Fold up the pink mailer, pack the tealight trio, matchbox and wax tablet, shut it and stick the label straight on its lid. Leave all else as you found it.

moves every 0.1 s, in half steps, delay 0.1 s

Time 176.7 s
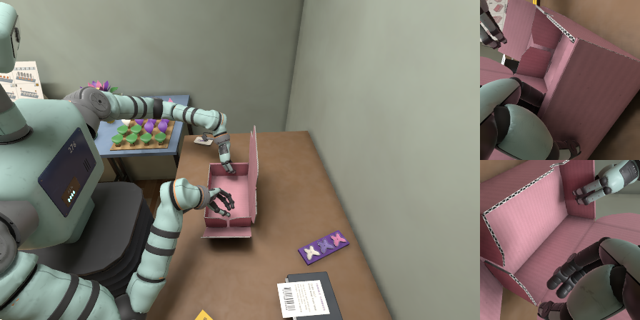C543 R488642354559579485521503598024t512520604i518557605m503558605e432646284 L488657417538592501495500600014t512474604i518449604m503447604e407619470

R498468403551520518500i500515500m500515500 L489434491499498502500t501506500i500494501m500495501
R498484394554520517500i500509500 L483454460494480513500t501503500i500496501m500497501
R497496396554520517500t501497500e418524434 L477478427490462522500
R497518407554518517500e404526454 L477502418487454525500e526516481
R498544423550518515500e398526473 L481522428486454527500i500499500e523530473
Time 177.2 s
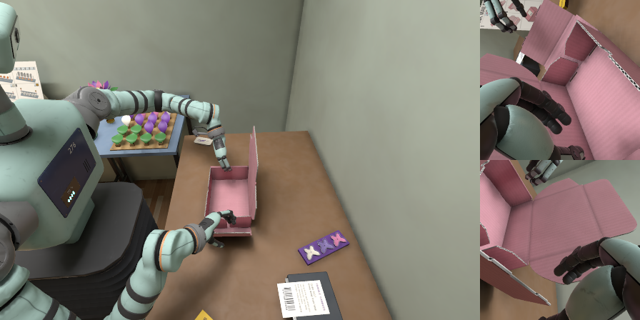C543 R487640329544588519541462583053t513507605i518572605m503573605e412652266 L483649404525597504471504596025t513479604i518442605m503442605e412615470

R502570455536516511500e410524502 L493550456487456525500
R505582485521510507500e434520522 L503576484491462520500
R503554499 L506588501494478513500
R499518502502502501500 L506586502
L502568501
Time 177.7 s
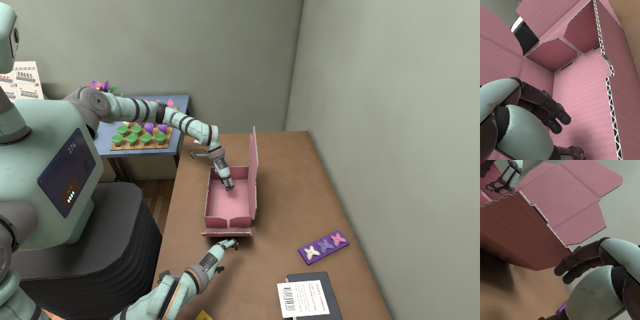C543 R488655324541586532550450571053t513507605i518572605m503573605e398656268 L483669398508600501446504584025t513480604i518442605m503442605e412626463

L498546499
L496524498
hold
Lt502501501
L501514503
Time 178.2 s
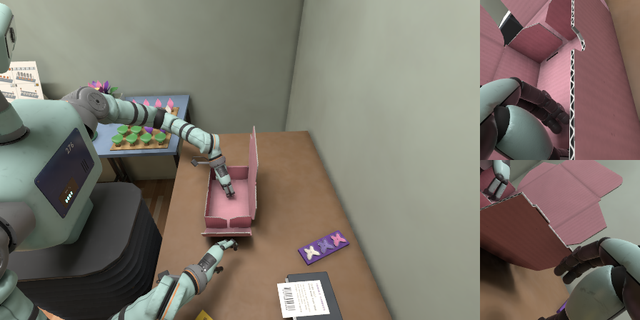C543 R487655323541585532550450571053t513507605i518572605m503573605e398656268 L483673398509600502446503584025t511479604i518442605m503442605e411628462

hold
Lt502497500i500503500m500501500
R499496502 Lt502493499i499505499m500502499
R497492501
Lt502494499m500501500
Lt501496500i500501500
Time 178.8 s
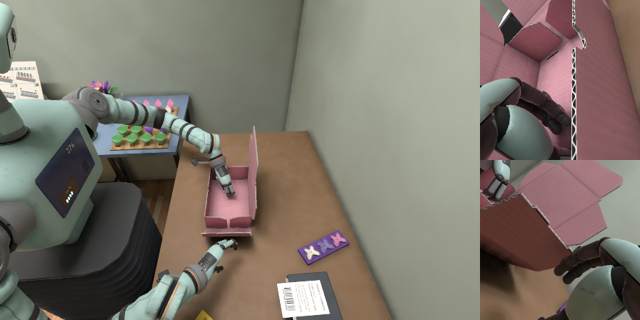C543 R487654324541586532550450571053t513507605i518572605m503573605e398656268 L483673398509600502446503584021t512478603i517446604m503444604e411628462

Lt501503502i501495501m500498501
hold
R499500506 Lt502503502
R491508535497498501500 L500514500498500499500t502503501
R488508562495492502500
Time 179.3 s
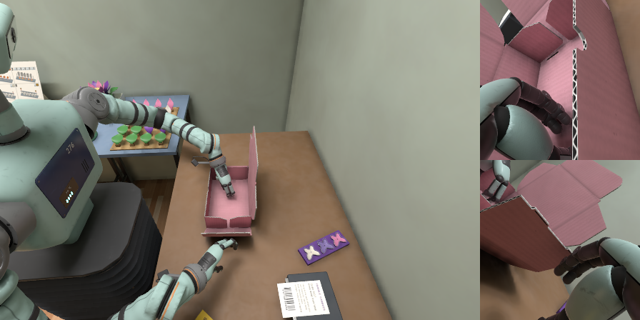C543 R487655325541586532550450571053t513507605i518572605m503573605e397657270 L483673398509600502446503584025t511480604i518442605m503442605e411628462

R497486568493480501500e542498523 Lt503502501
R505468568493468501500e575486508
R512470577501456498500e587478505
R517482586507448494500e584474512
R517500581509450495500i500501500e574476521 Lt503502501
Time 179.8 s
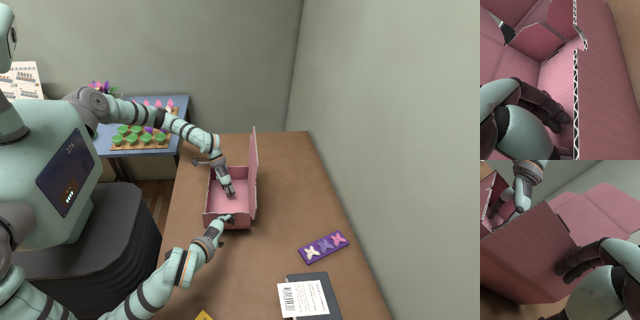C543 R487651346531586539527452584053t513507605i518572605m503573605e416653275 L483673398509600502446503584026t512480604i518441605m503442605e411628462

R514516569509456495500e556480527
R511528550510466498500e536488527 Lt504502501
R508532532507474499500t500501499i500497500m500497500
R504530521496484500500t500503499m500496500
R500522515485494500500t500504499i500495500m500495500
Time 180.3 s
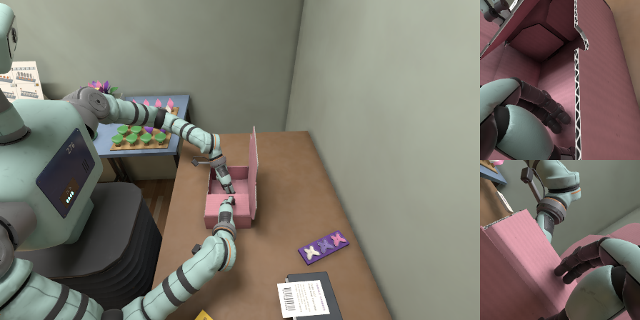C543 R489657361518583554496446584051t513507605i517571605m503572605e426649281 L483673398509600502446503584026t512480604i518441605m503442605e411628462

R500516511479500498500t500501500i500499500m500500501
R499514506476502496500t500505500i500496500m501500500
R501514503476504496500t500506500i500496500m501500500 Lt504502501
R501510503477506497500t500507500i500494500m500497500
R501510503477506497500t500506500i500494500m500497500
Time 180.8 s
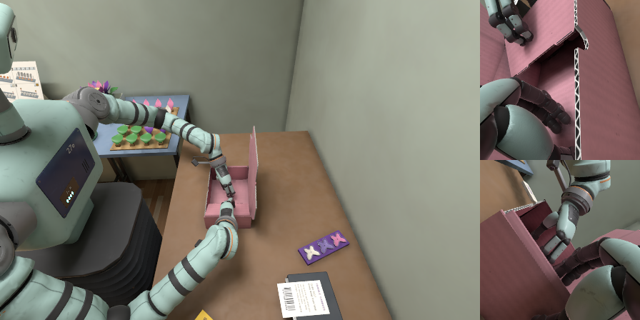C543 R489662362520591536495464593042t513513604i517567605m504569605e430647281 L483673398509600502446503584026t512480604i518441605m503442605e411628462

R500510500477504497500t500505500i500494500m500496500
R500508500479504498500t500504500i500495500m500496500
R500506500479506498500t500504500i501495500m500496500
R500506500479506498500t500504499m500497499
R500506500482504497500t500505499i500495499m500497499
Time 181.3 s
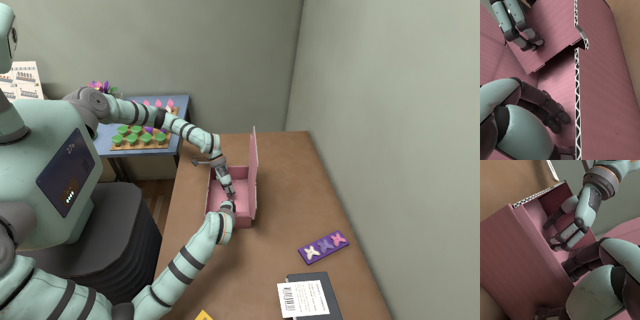C543 R489664362524596516500484599030t513519604i517561605m504563605e434645282 L483673398509600502446503584026t512480604i518441605m503442605e411628462

R501506498484504497500t500505499i500495499m500497499
R501506498486504498500t500505499i500495499m500497500e505498513
R501504498486504498500t501505499i500495499 Lt504503501
R501504498484504497500t501505499i500494499m500497500
R499508502481504498500t501506499i500493499
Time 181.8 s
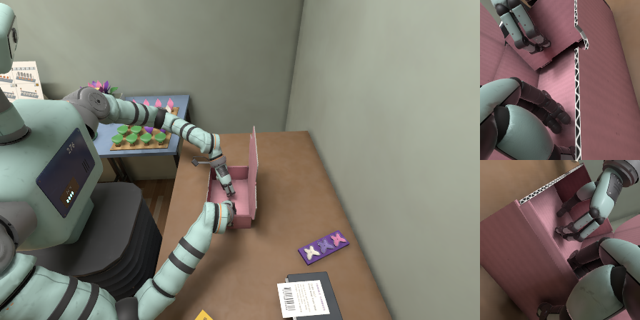C543 R490666361527596500503499600021t513524603i518558604m504559604e436644285 L483673398509600502446503584025t512480604i518441605m503442605e411628462

R500514504482502501500t501506499i500493499m500497500
R500524504t501508498i500492499m500497500
R500530504500500500500t501509498
R499522502t501507499i499495500m500499500 Lt505503501
Rt502505499i500499500m500501500
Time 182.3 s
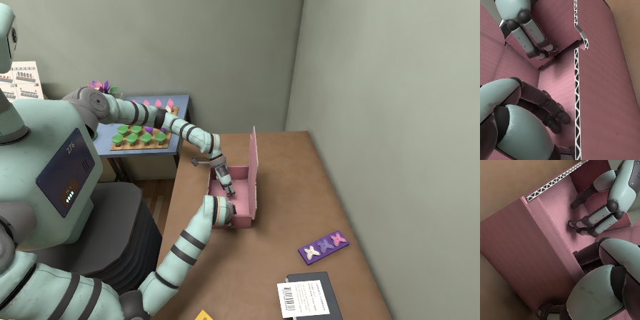C543 R490670362527596491505508600019t512523604i518554604m504556604e436643287 L483673398509600502446503584026t512480604i518441605m503442605e411628462

Rt502503499i500501500m500502500
Rt502502500m500502501 Lt505503501
Rt502500500i500501500
hold
R500502500504498500500t501504500i500497500m500499500
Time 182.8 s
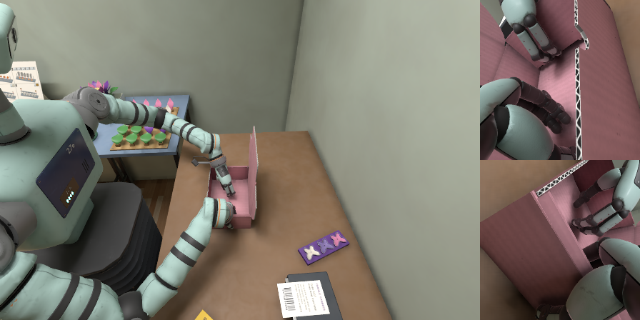C543 R490671362527596491505508600023t513522604i518557605m504558605e436643287 L483673398509600502446503584026t513480605i518441605m503442605e411628462

R501504494513496499500t501509498i500494499m500498499
R500504491516496498500t501511498i500493499m500497499
R500504491
R499504493503498497500t501509498i499492498m500496499
R500502496501500498500i499490498m500495499
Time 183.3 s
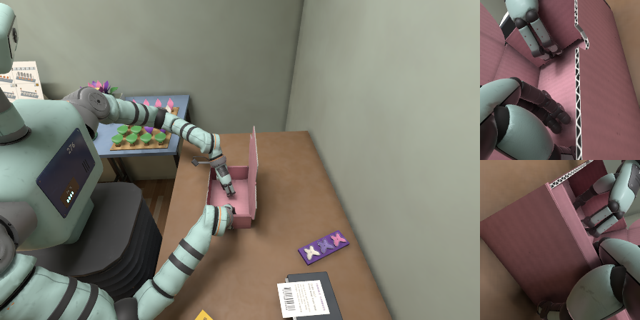C543 R490672361529596500502499600018t514527603i518557605m504557605e433645283 L483673398509600502446503584026t513480605i518441605m503442605e411628462

hold
hold
hold
hold
R499502497501500494500 Lt504504501
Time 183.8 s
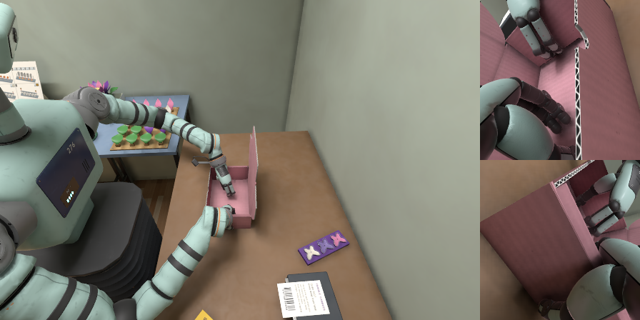C543 R490672360529596500503499600016t513527603i517555605m504556605e433645283 L483673398509600502446503584025t513479605i518441605m503442605e411628462

R497506497500500480500
R495506496499500473500
R495504496501500472500
R497504497500498474500
R497506497500498476500t501508498i500491497m500496499 Lt504505501
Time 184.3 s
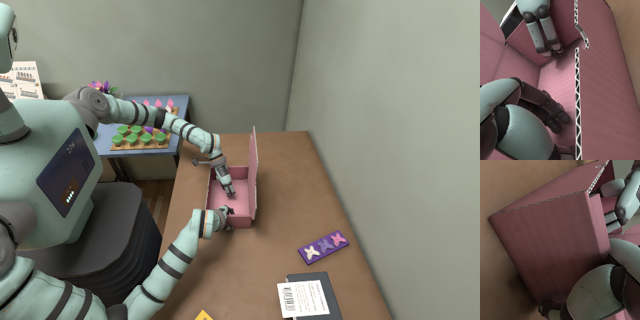C543 R489672360549587500502499600014t514527604i517554605m504554605e427649281 L483673398509600502446503584025t513479604i518441605m503442605e411628462

R498510495500500476500
R498512495501500477500t500510497i500492498
R496514494501498477500
R497516492502498475500e463518490
R497516492501496477500t499511497
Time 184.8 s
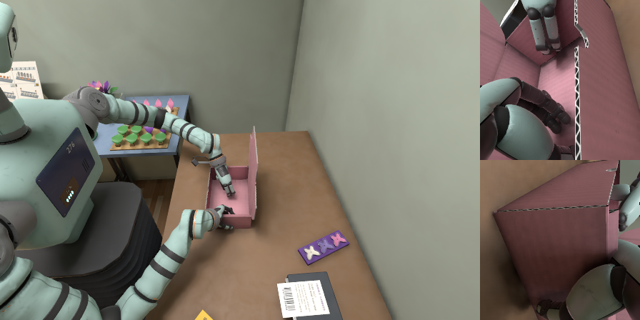C543 R489671361561579498504500600012t515526604i518550605m504552604e422651282 L483673398509600502446503584025t513479604i518441605m503442605e411628462

Lt504506501
hold
hold
R498518490504496480500
R497520492506496476500
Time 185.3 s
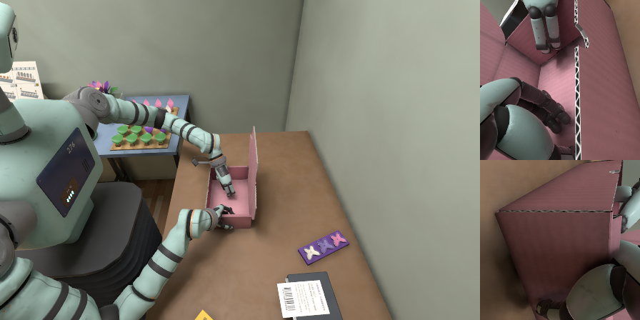C543 R489670361563578497504500600012t515526604i517550604m504551604e421652282 L483673398509600502446503584025t513479604i518441605m503442605e411628462

Lt503507501
R498520490503494482500 Lt503507502
hold
R500520491
hold
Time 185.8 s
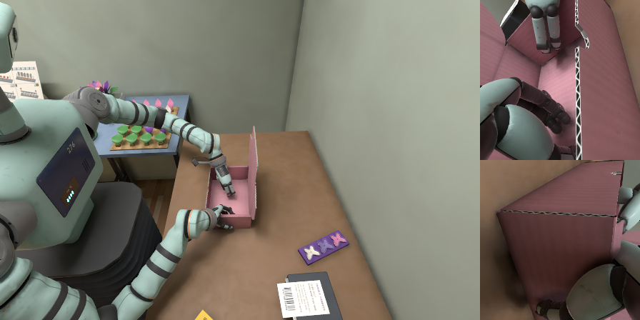C543 R489670361564576497504501600012t515525604i517549604m504551604e421652282 L483673398509600502446503584025t513479605i518441605m503442605e411628462

hold
R502518490506496507500t500515495i500494498m500499500 L497516501
R504514491506496531500t501524490i499488495m500495498
R509508493507496540500t503529486i499485493m500493497 Lt503508501
R511502496507496544500t506527487
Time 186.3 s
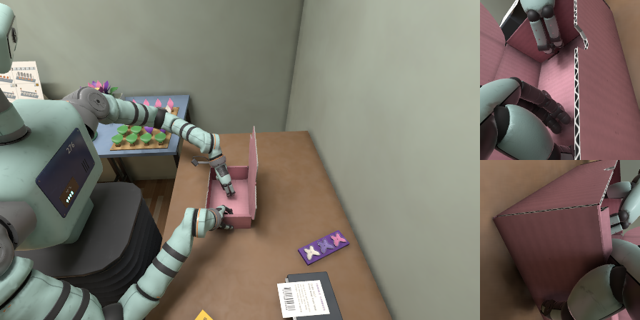C543 R489672360545589498504501600004t511530603i516546603m504548603e428649282 L483673398509600502446503584025t512480605i518441605m503442605e411628462

R509498500506496537500t506526488i500485493m500495498
R508496501502498525500i501484492 Lt504507501
R506498502502498512500
Rt504524488m500494498 Lt504506501
R499500502502500501500
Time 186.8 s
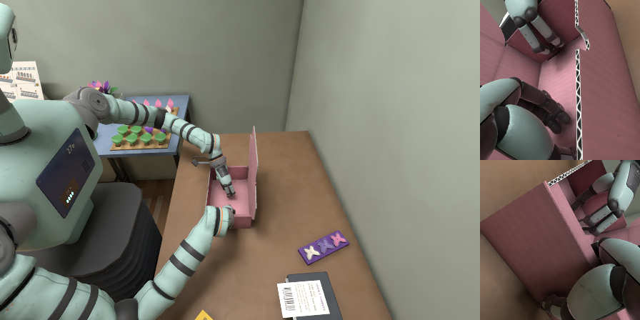C543 R490671360526597500502500600003t513531603i521547604m503548603e434645283 L483673398509600502446503584026t512481605i518441605m503442605e411628462

hold
hold
R497506503501500483500t503520491i496487494m501496498
R495510502501500468500t503516494i496490496m501497499
R495510502499498467500t502514495i496491497m501498499e459526493
R497510501499498471500t503511496i498493497m500498499
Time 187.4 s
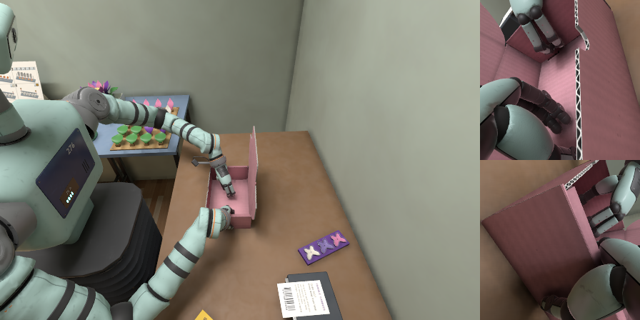C543 R489672360541591500502499600004t513531603i519547604m504549604e428648282 L483673398509600502446503584026t512480605i518441605m503442605e411628462

R499510502500500476500t503510497
R499510502501500478500 Lt505506500
R498512499501498478500t501511496i500496498m500500501
R499514497501498477500t501511496i499497499 Lt505506501
R499516497501498477500
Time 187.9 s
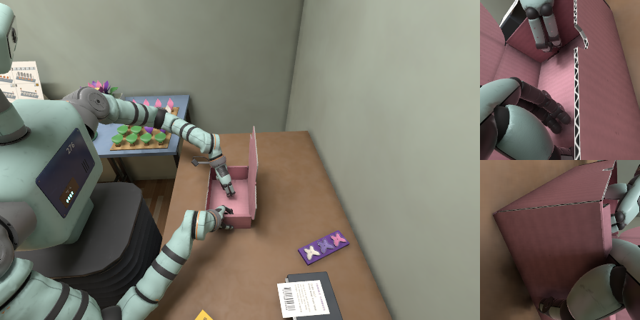C543 R489671360557582499503499600006t514528604i518546603m504548604e423651281 L483673398509600502446503584026t513480603i518441605m503442605e411628462

R497518497501498477500
hold
R500518496502496486500t499512496 Lt504507502
R500518496
hold
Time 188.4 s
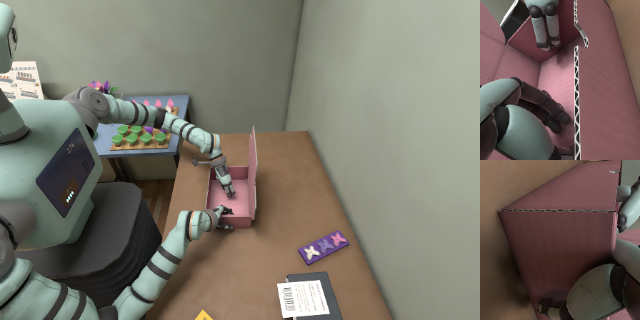C543 R489671360563578498504499600007t514527604i517545603m504548604e421652282 L483673398509600502446503584025t513479604i518441605m503442605e411628462

R500516496502496490500t500511496
R502512494503496508500
R506508496505496524500
R508502497505496533500t501511497
R508496497504496537500t502507498i500498499
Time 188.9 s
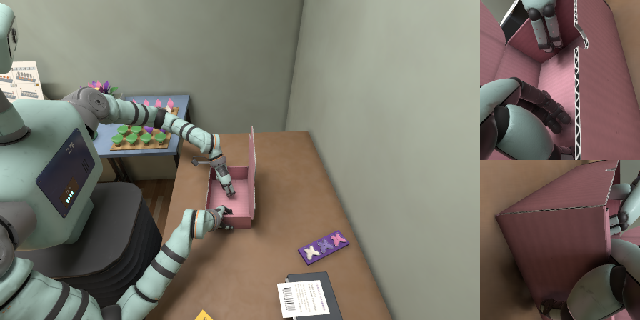C543 R489672360550587499503500600006t512529603i517546604m504548604e427649282 L483673398509600502446503584026t513480604i518441605m503442605e411628462

R506496501501498522500t500501500i500498500
R504498502501498507500t500498501i500499500
Rt499497501i500500499m500501500
R500498500t499497500i500501499m500502500
Rt500497500i500502500m500503500 Lt504506501
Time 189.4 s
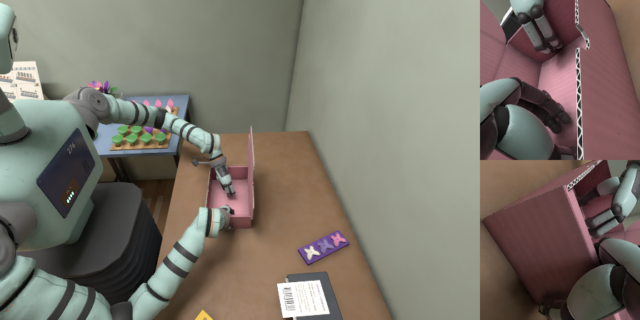C543 R490671360537593500502499600009t512527604i517548604m504549604e431647282 L483673398509600502446503584026t513480605i518441605m503442605e411628462

Rt500495500i500505501m500506500
Ri500507501m500506500
Rm500505501 Lt503505501
Ri501504501
R498494499t501498500i501503500m500503500
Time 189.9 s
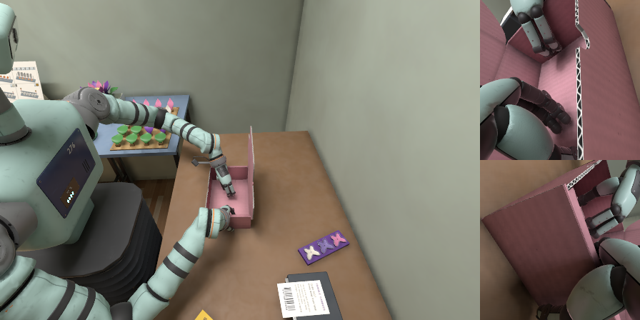C543 R490671360537593500501499600021t512522604i517555605m504556605e431647282 L483673398509600502446503584026t513480605i518441605m503442605e411628462

R496468500i501502500m500502500e503498503
R491442500i500502500
R488432502
R491430500
R491430500 Lt503505501
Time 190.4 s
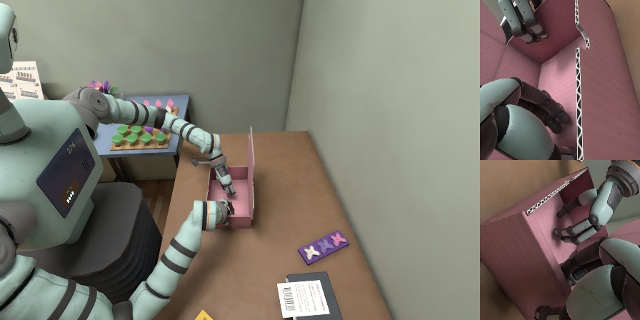C543 R488659360537593501501499600025t513521604i518558605m504559605e435644282 L483673398509600502446503584026t513480604i518441605m503442605e411628462

R491430496502504501500t500496500i500503500m500503500
R502422470512522498500t500491500i500509500m500509500e506492487
R514410443522540494500t500486500i500514500m500514500e491502476 Lt503504501
R520406434527548494500t500483500i500517500m500517500e493502475
R527406442527552494500t500482500i500517500m500518500e503498488
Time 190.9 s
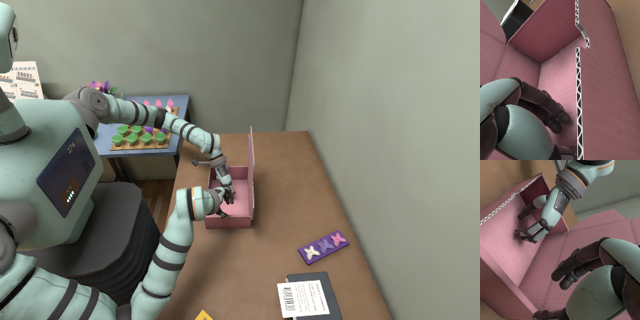C543 R489637352540592503522487597046t513511604i518569605m504569605e437642278 L483673398509600502446503584026t513480604i518441605m503442605e411628462

R546410470527552492500t500482499i500517499m500518500e518488519
R565410502527552492500t500487499e533478549
R573412523527552494500e546464559
R572420535527550492500e554450547
R560432559526552491500e554442547
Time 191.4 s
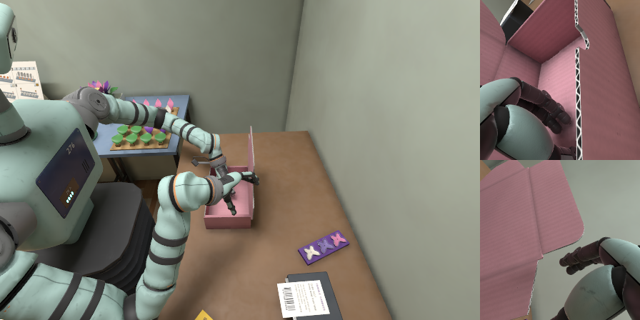C543 R504612349547588505562463569080t513490603i518589604m504589605e447633288 L483673398509600502446503584026t513480604i518441605m503442605e411628462

R545450583526552491500e547438557
R523480602528550490500e534442563
R508512606528550490500e522452566
R508554582528550490500e499484563
R509584550526546491500e476518555 Lt503504501
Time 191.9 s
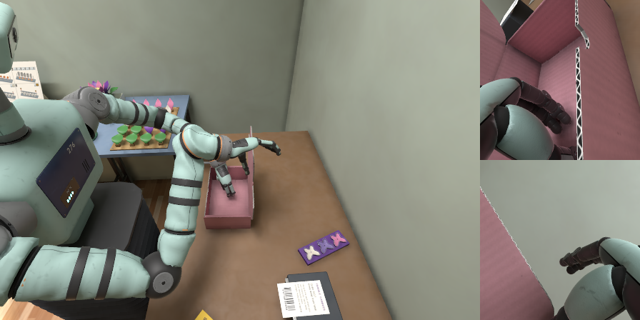C543 R513607373554584502582446520080t513490603i518589604m504590605e454621306 L483673398509600502446503584026t513480604i518441605m503442605e411628462

R505562524516528494500
hold
R498504499501502498500
R499500497
Lt502504501
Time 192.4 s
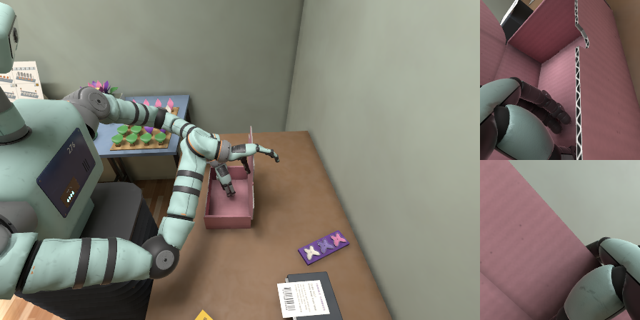C543 R513617378558582501582442500080t513490603i518589604m504590605e451624310 L483673398509600502446503584026t513480604i518441605m503442605e411628462

hold
hold
R501500498
hold
R501500498
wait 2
R499498497500500491500t500502501i500497501m500497500
R498498499499500482500t500504501i500495501m500495500
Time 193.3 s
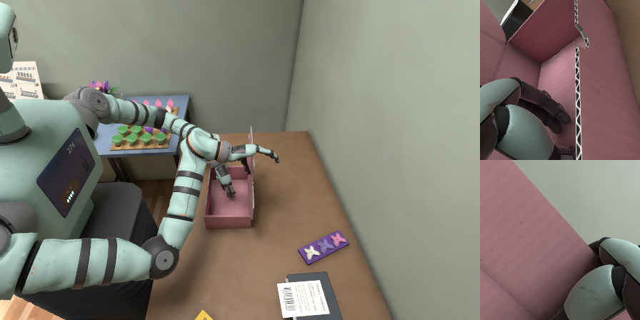C543 R514617377560580500580440500080t513490603i518588604m504589605e451624309 L483673398509600502446503584025t513480604i518441605m503442605e411628462

R494500499499500478500t500504501
R487500499500500474500t500508501i500495500m500494500
R487500499500500474500t500508501i500495500
R487500499500500474500t500499500i500501500m500495500
R487502499499500471500m500495500e503502484
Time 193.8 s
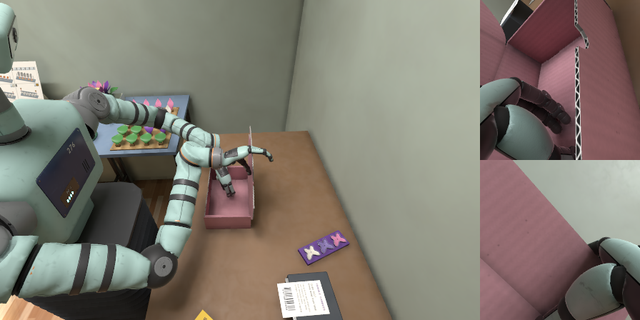C543 R511617377577564500564423500074t513494604i518581605m504581605e450627306 L483673398509600502446503584025t513480604i518441605m503442605e411628462

R489504500499500471500m500495500
R492508499499500473500m500495500
R494510499499500471500m500495500
R494512499499500471500t501500500m500495500
R496514498499500471500m500495500 Lt503505501
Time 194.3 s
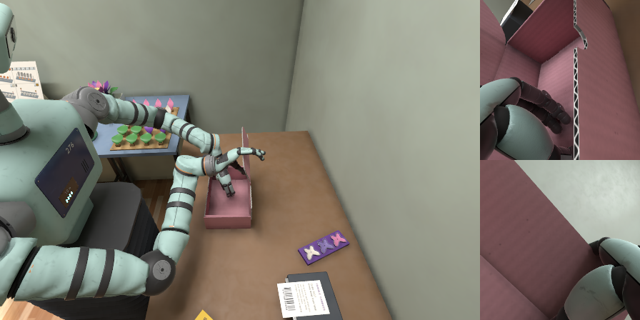C543 R508616377591542501542409500077t512490603i518586605m504574605e450628303 L483673398509600502446503584025t512479604i518441605m503442605e411628462

R496518498499500462500m500495500
R494522498499500458500t500506502i500496501m499500500
R498526499t500511503i500493502m499500500e497504501
R503530499499500497500
R505532498499500506500t500507501
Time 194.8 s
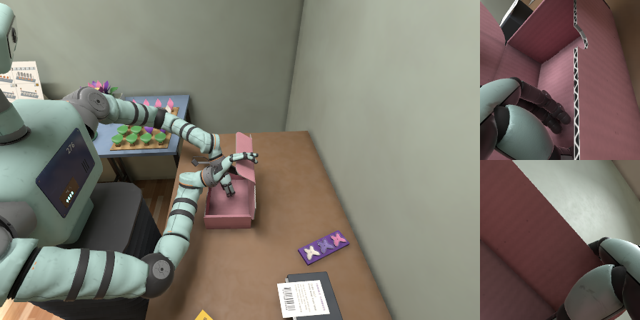C543 R506621377598521501521402500066t513498606i518582606m503571605e449630303 L483673398509600502446503584025t513480604i518441605m503442605e411628462

R503534499499500508500t500504501i500497501m501499500 Lt503505502
R503530499499500508500t500504500i500497500
R505524498500502509500t500504500i500496500m500498499
R505514498t500505500i500496500
Rt500505500i500497500m500495499
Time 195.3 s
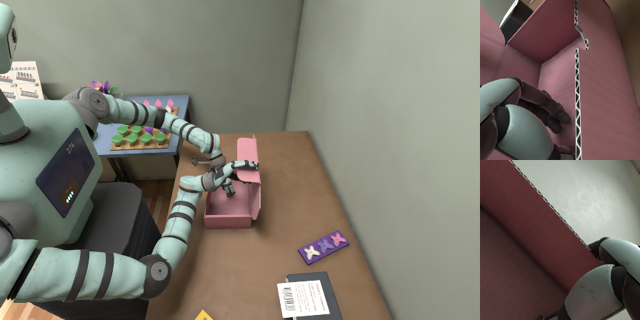C543 R506627377596528500528404500057t513505606i518577606m503574605e446632303 L483673398509600502446503584025t513479605i518441605m503442605e411628462

R503504499i500497500
hold
R501498498499500502500i500499500
R496472498499500513500t500496500i500503500m500499500 Lt504506501
R489444500500502524500t500487499i500509499m500509501e511488496
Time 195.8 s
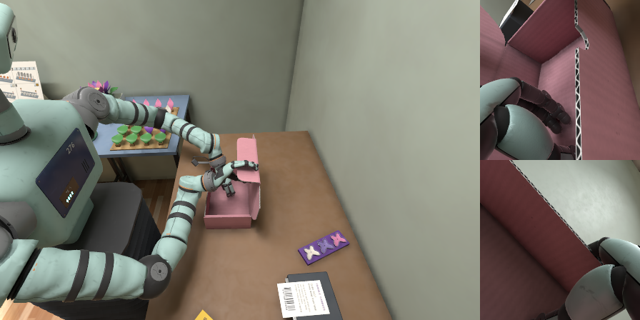C543 R505625377595531501531405501053t513508606i518576606m504571605e447632302 L483673398509600502446503584025t513479605i518441605m503442605e411628462

R472432499502502531500t500482497i500513498m500517500e507492505
R454432500500500535500i500511498m500516500 Lt503506500
R435440500500500539500
R421456501500502541500e464520552
R426480500499502537500e471512546
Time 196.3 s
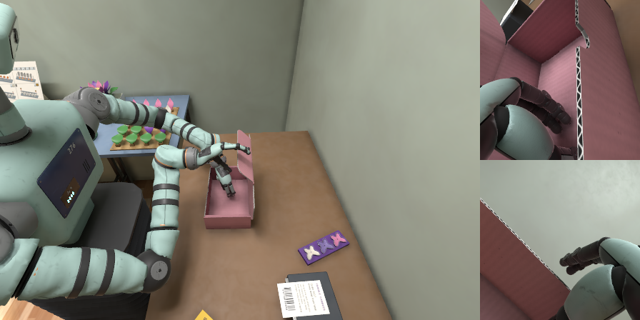C543 R491610377578562501562422500080t513490604i518589604m504589605e443634309 L483673398509600502446503584026t513480604i518441605m503442605e411628462

R439500500500500530500e476508535
R448508499499502528500e473510532
R453514493501500527500e475512522
R481532459512492527500e501518457 Lt502505502
R513554420525484528500e517524385 L496512500499496502500
